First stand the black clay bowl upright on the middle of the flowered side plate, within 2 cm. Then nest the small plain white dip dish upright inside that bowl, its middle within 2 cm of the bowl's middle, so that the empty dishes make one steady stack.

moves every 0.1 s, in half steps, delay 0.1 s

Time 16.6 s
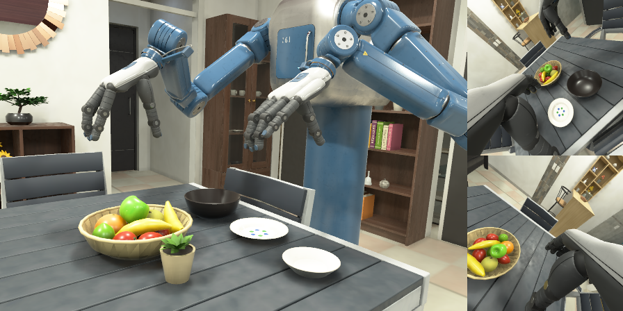C509 R435521471500600500422500438136t521485675i530648677m506649678r482650673l460647646e459499596 L533526463501600500588499548136t522539661i530330661m506329662r482328657l459332629e663508480

L410534553502516504500t500492504i500505503m500503501e419542507
L412534552502516504500m500502501
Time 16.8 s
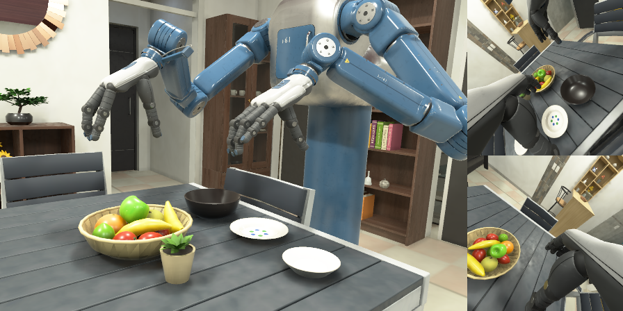C509 R434521471500600500422500438136t521485675i530648677m506649678r482650673l460647646e459499596 L523530468501600499591499542136t522536663i530333662m506331663r482328657l459332629e653513480

L412534552499516503500
L412536552499514503500t499510495i500495498m500497499
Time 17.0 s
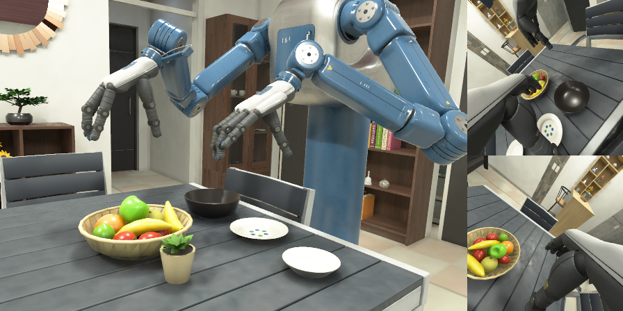C509 R434520471500600500422500438136t521485675i530648677m506649678r482650673l460647646e459499596 L514534474501600500593499537136t522531666i530335664m506332664r482328657l459332629e645517481

L414540552500514504500t499508496
L421550548500512504500
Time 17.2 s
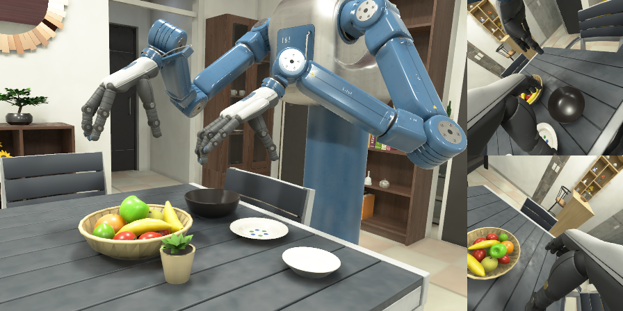C509 R434521471500600500422500438136t521485675i530648677m506649678r482650673l460647646e459499596 L504538479502600500595499532136t521537663i530332663m506331663r482328657l459332629e636521482

L431562541500510504500
L452566530501508502500
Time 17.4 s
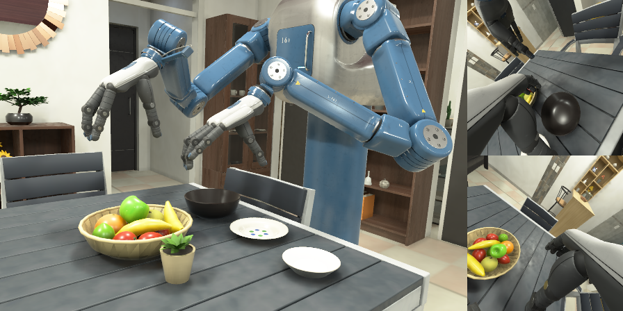C509 R434521471500600500422500438136t521485675i530648677m506649678r482650673l460647646e459499596 L496544483501600500596499528136t521538662i530330662m506329662r482328657l459332629e629524484

L477562516501506502500
L493542508
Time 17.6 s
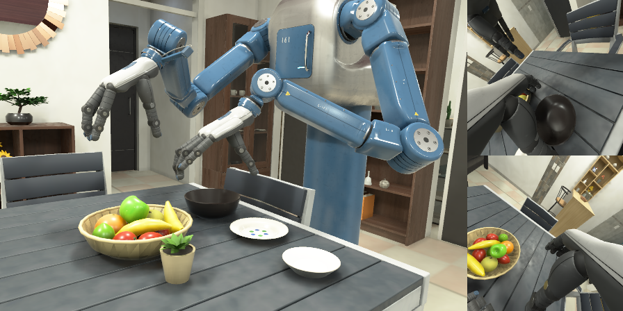C509 R434521471500600500422500438136t521485675i530648677m506649678r482650673l460647646e459499596 L492551486502600500597498525136t521538662i530330662m506329662r482328657l459332629e625526487

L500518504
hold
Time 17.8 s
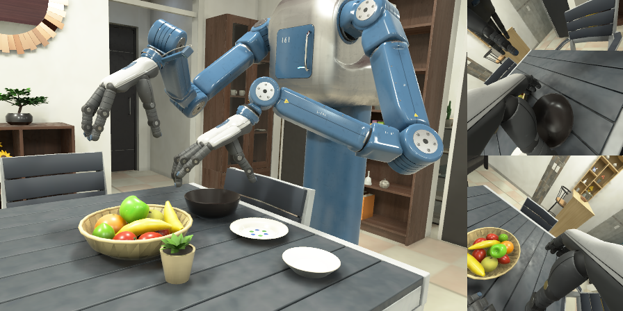C509 R434521471500600500422500438136t521485675i530648677m506649678r482650673l460647646e459499596 L491555486501600500597499524136t521538662i530330662m506329662r482328657l459332629e625527489

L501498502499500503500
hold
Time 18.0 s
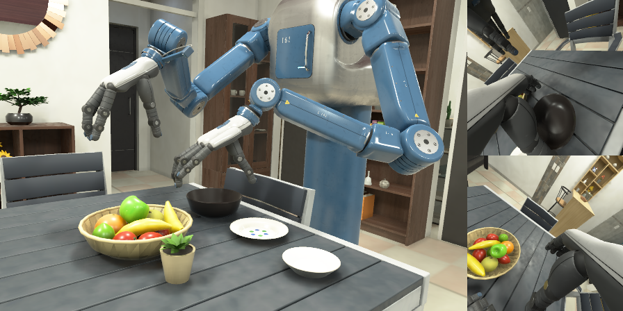C509 R435520471500600500422500438136t521485675i530648677m506649678r482650673l460647646e459499596 L491555486501600500597499524136t521538662i530330662m506329662r482328657l459332629e626527489

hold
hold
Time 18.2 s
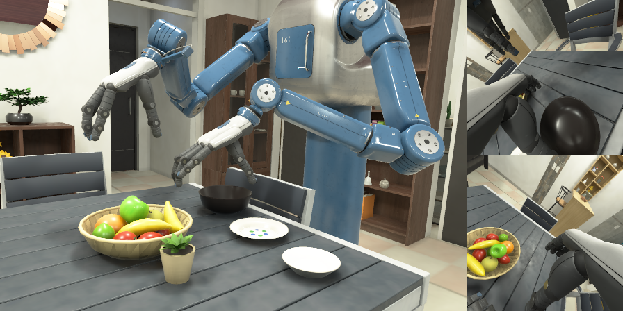C509 R434520471500600500422500438136t521485675i530648677m506649678r482650673l460647646e459499596 L491556486500600500597500524136t521538662i530330662m506329662r482328657l459332629e627527489

L510496515500504500500
L520496530500510500500
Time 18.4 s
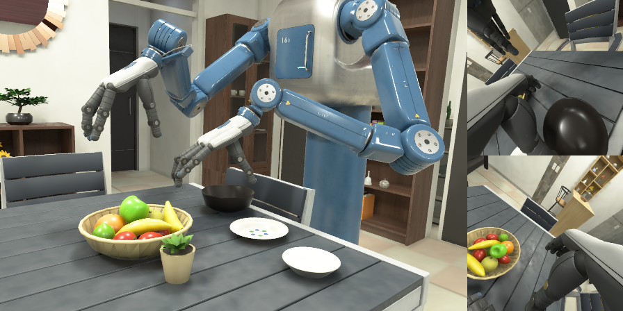C509 R434521471500600500422500438136t521485675i530648677m506649678r482650673l460647646e459499596 L491555486500600500597500524136t521538662i530330662m506329662r482328657l459332629e627527489

L529498541500518500500
L534498546500522500500
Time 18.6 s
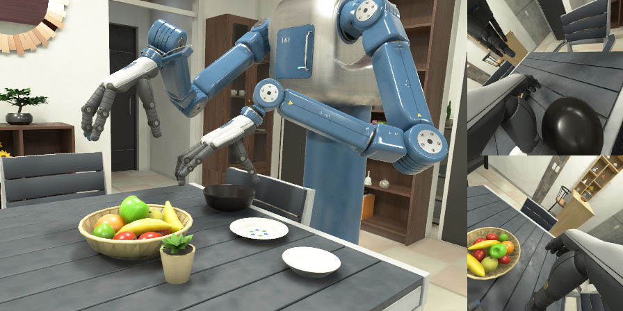C509 R434521471500600500422500438136t521485675i530648677m506649678r482650673l460647646e459499596 L494555490500600500598500519136t521538662i530330662m506329662r482328657l459332629e629527489

L532498542500518500500
L525498537502512499500
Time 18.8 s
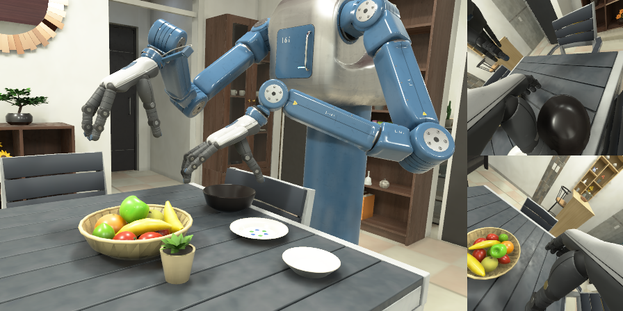C509 R435520471500600500422500438136t521485675i530648677m506649678r482650673l460647646e459499596 L498555495500600499599500511136t521538662i530330662m506329662r482328657l459332629e633525488

L515498522502506499500
hold
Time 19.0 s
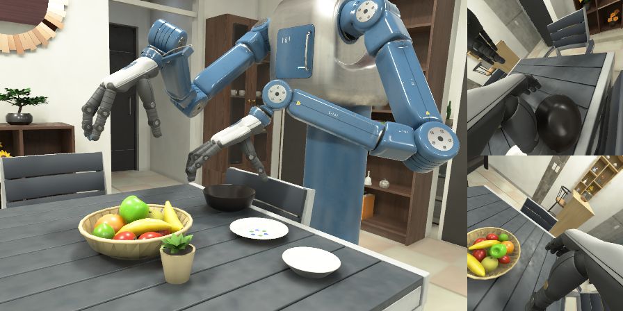C509 R435520471500600500422500438136t521485675i530648677m506649678r482650673l460647646e459499596 L500555498500600500600500507136t521538662i530330662m506329662r482328657l459332629e635525488

hold
hold
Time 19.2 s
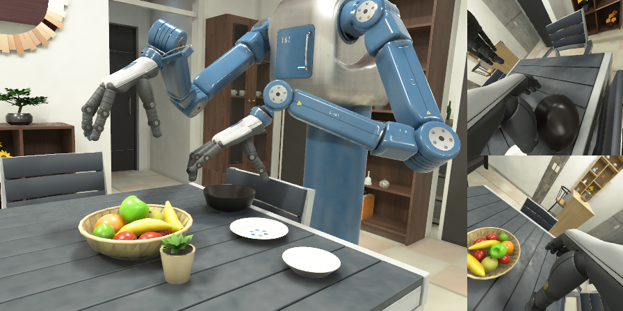C509 R434520471500600500422500438136t521485675i530648677m506649678r482650673l460647646e459499596 L500555498500600500600500507136t521538662i530330662m506329662r482328657l459332629e636525488

hold
hold
L500496504
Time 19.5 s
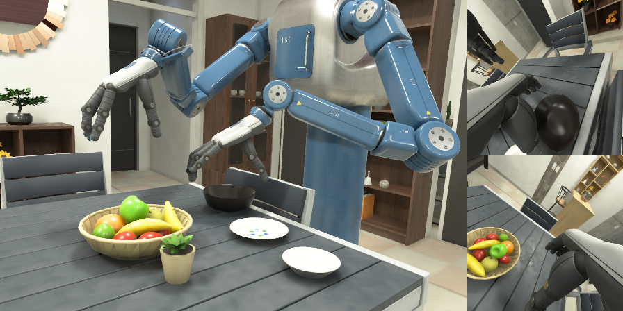C509 R434520471500600500422500438136t521485675i530648677m506649678r482650673l460647646e459499596 L500555498500600500600500507136t521538662i530330662m506329662r482328657l459332629e636525488

hold
hold
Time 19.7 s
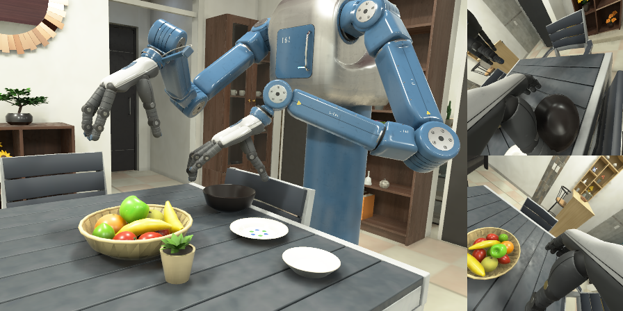C509 R435520471500600500422500438136t521485675i530648677m506649678r482650673l460647646e459499596 L500555498500600500600500507136t521538662i530330662m506329662r482328657l459332629e636525488

hold
L509498509500516500500
L516496514500530500500
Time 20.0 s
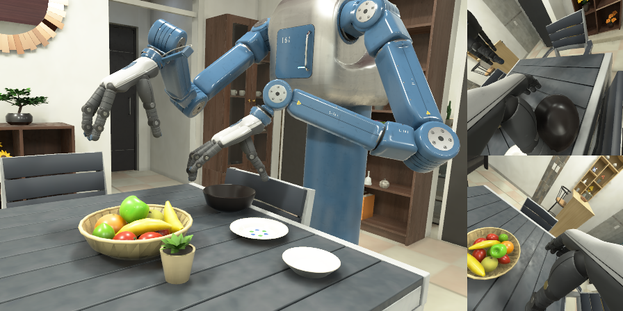C509 R434520471500600500422500438136t521485675i530648677m506649678r482650673l460647646e459499596 L500555498500600500600500507136t521538662i530330662m506329662r482328657l459332629e636525488

L521496514500534500500
L519496515500532500500
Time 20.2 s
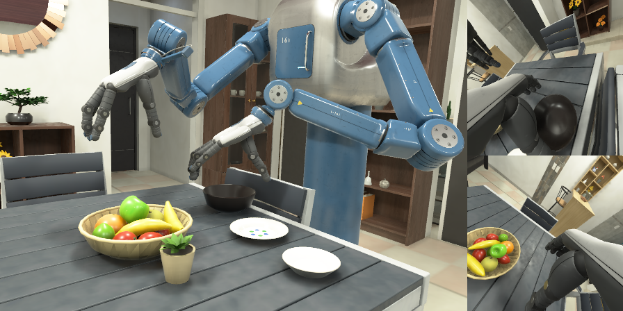C509 R434520471500600500422500438136t521485675i530648677m506649678r482650673l460647646e459499596 L502555500500600500600500496136t521538662i530330662m506329662r482328657l459332629e637522485

L512498510500520500500
L504498504
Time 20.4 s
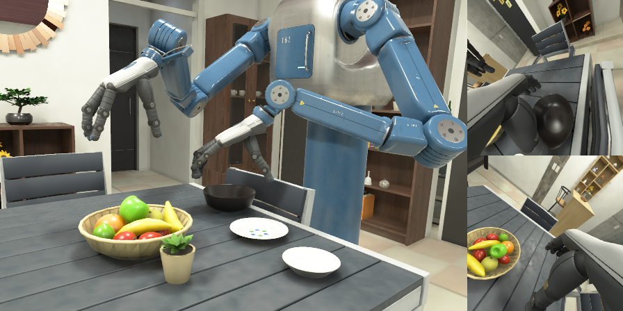C509 R435520471500600500422500438136t521485675i530648677m506649678r482650673l460647646e459499596 L503555501500600499599500484136t521538662i530330662m506329662r482328657l459332629e639519481

hold
hold
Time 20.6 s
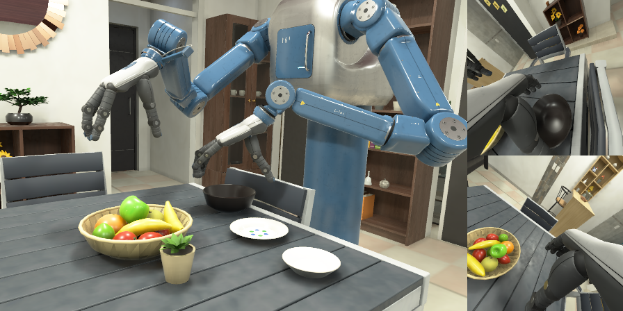C509 R435520471500600500422500438136t521485675i530648677m506649678r482650673l460647646e459499596 L504555501500600499598500481136t521538662i530330662m506329662r482328657l459332629e639518480

L497518504t500498500i500501501m500501501r500502502l500501501
L496536504t501494502i500505504m500504504r500505504l501504504
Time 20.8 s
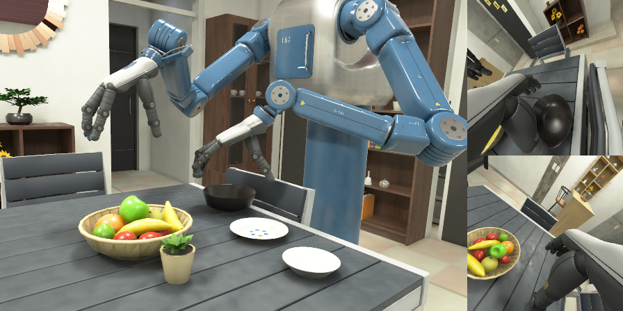C509 R434520471500600500422500438136t521485675i530648677m506649678r482650673l460647646e459499596 L504555501500600500598500481136t521538662i530330662m506329662r482328657l459332629e639518480

L496544504t501495503r500505504
L499536503t502495503i500505504m500505504r500505504l500505504
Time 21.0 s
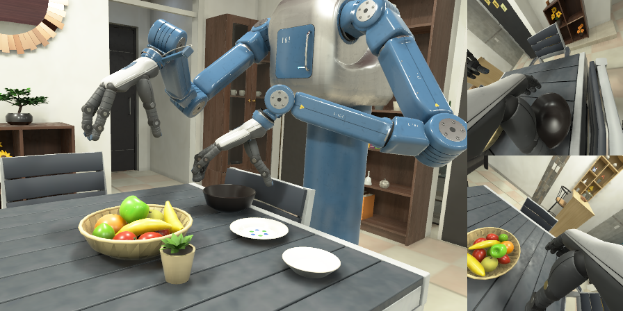C509 R435520471500600500422500438136t521485675i530648677m506649678r482650673l460647646e459499596 L503559502500600500598500481136t519535663i530331663m506331664r482330660l460333631e639519482

L501524502t500496503i500504504m500505504r500505504l500506505
L501514502t500498501i500504504m500505504r500505504
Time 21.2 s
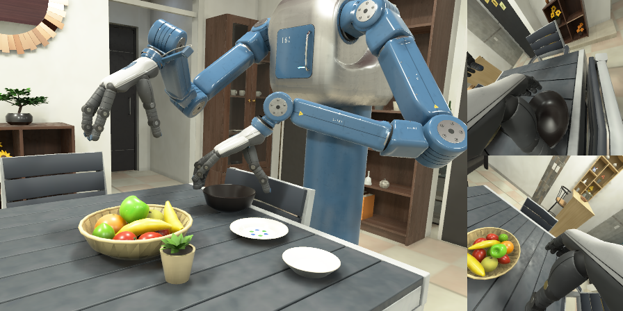C509 R434521471500600500422500438136t521485675i530648677m506649678r482650673l460647646e459499596 L503563502501600500598499481136t521532665i530335666m506334667r482334662l460337634e640520483

Li500506504m500505504r500505504
Lt500499501i500507505m500505504r500505504l500504503
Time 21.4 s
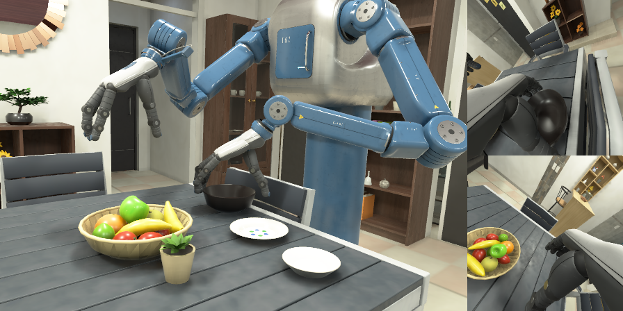C509 R434520471500600500422500438136t521485675i530648677m506649678r482650673l460647646e459499596 L503565501500600500598500481136t521530667i530337669m506337670r482337665l460340637e640520483

Lt500497502i500507504m500506503r500506504l500504503
Lt501496503i500503501m500506503r500507503l500504503
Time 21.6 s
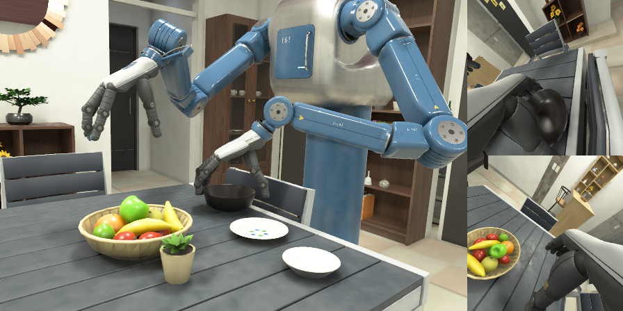C509 R435520471500600500422500438136t521485675i530648677m506649678r482650673l460647646e459499596 L503565501500600500598500481136t521530667i530341671m506340672r482340667l460342638e640520483

Lt501496502i500501500m500506503r500507503l500504503
Lt500496502m500504503r500506503l500505504
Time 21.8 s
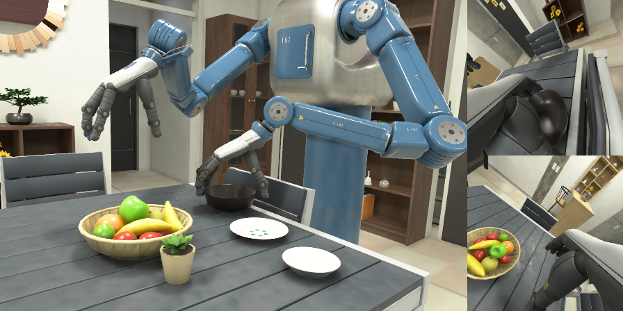C509 R434520471500600500422500438136t521485675i530648677m506649678r482650673l460647646e459499596 L503565501500600500598500481136t521527669i530344673m506344674r482345670l460345640e640520483

Lt500495503m500504503r500499500l500505503
Lt500496503m500505502l500505503
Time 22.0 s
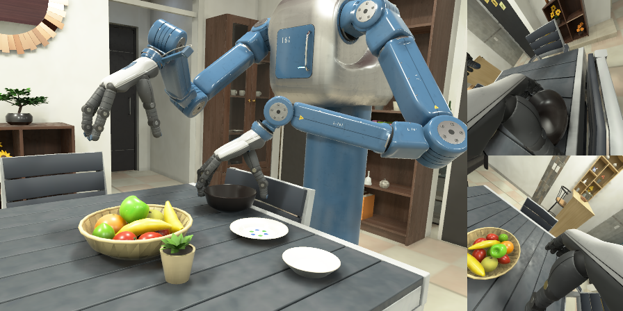C509 R434520471500600500422500438136t521485675i530648677m506649678r482650673l460647646e459499596 L503565501500600500598500481136t521524670i530343673m506347676r482348671l460348642e640520483

Lt500496503m500506501l500505503
Lt500495503m500501500l500503502
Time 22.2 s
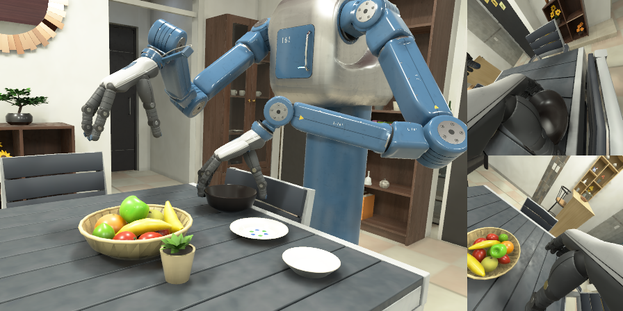C509 R434520471500600500422500438136t521485675i530648677m506649678r482650673l460647646e459499596 L503565501500600500598500481136t521522672i530343673m506350678r482347671l460351645e640520483

Lt500494503
Lt500497501i500502501m500501500r500501500l500501501
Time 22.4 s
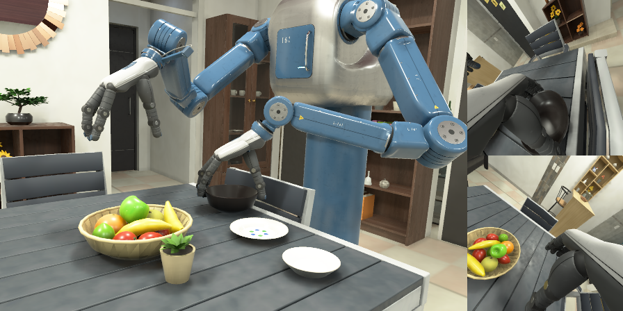C509 R434520471500600500422500438136t521485675i530648677m506649678r482650673l460647646e459499596 L503565501500600500598500481136t521520674i530343673m506352678r482346671l460354646e640520483

Lt500489503i500507503m500505501r500502501
Lt500480504i500512504m500510501r500503501
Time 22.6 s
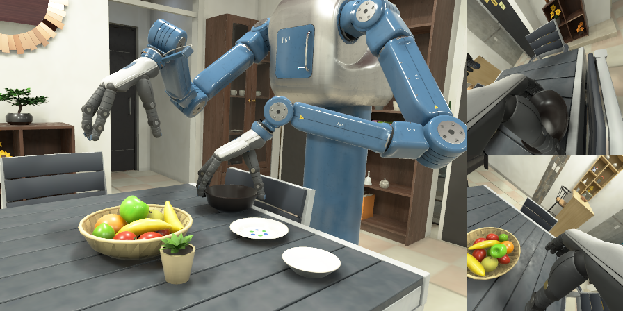C509 R435520471500600500422500438136t521485675i530648677m506649678r482650673l460647646e459499596 L503565501500600500598500481136t521518674i530344673m506350678r482346671l460354647e640520483

Lt500474505i500514504m500512502r500503501
Li500512503m500512501r500503501
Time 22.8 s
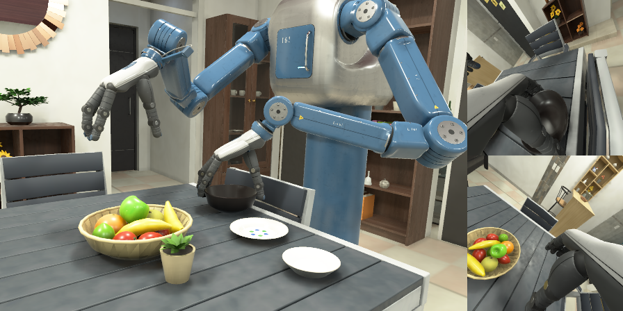C509 R435520471500600500422500438136t521485675i530648677m506649678r482650673l460647646e459499596 L503565501500600500598500481136t522515675i530348675m506351678r482348671l460355647e640520483

Lr500503501
Lm500513501
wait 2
L501480502
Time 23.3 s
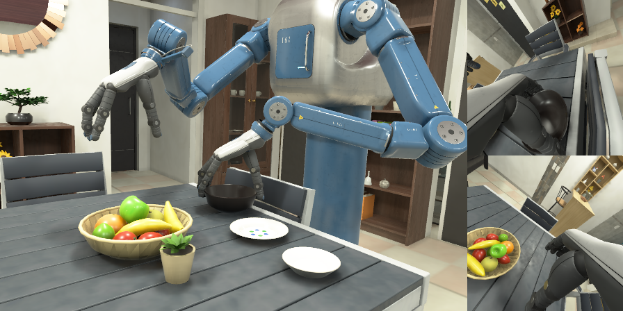C509 R434520471500600500422500438136t521485675i530648677m506649678r482650673l460647646e459499596 L503565501500600500598500481136t522515675i530349674m505351678r482349672l460355647e640520483

L502458499
L505436487501494502500e493492486
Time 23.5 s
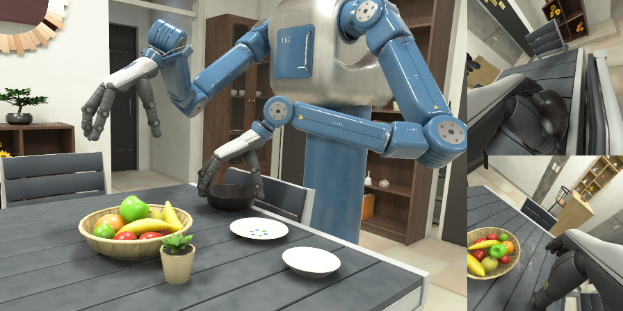C509 R434521471500600500422500438136t521485675i530648677m506649678r482650673l460647646e459499596 L503564502501600500598499481136t522515675i530349674m505351678r482349672l460355647e640520483

L512428470500486500500t498476504m501513501e499490485
L521446443500476500500
